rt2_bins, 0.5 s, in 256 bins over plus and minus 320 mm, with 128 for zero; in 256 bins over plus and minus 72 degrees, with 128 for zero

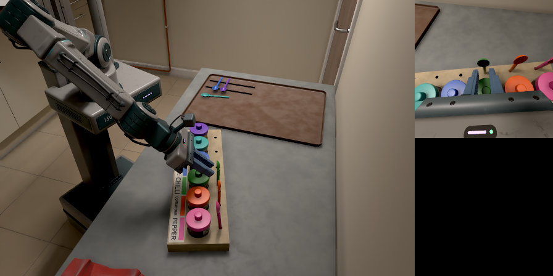R 674 -122 96, 57 44 -70, 61 -79 0, 20. Base. Camera 1032 -592 679, -47 61 -63, 80 60 -1

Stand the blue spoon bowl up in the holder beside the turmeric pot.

0 103 159 135 102 162 100 208 128 128 128
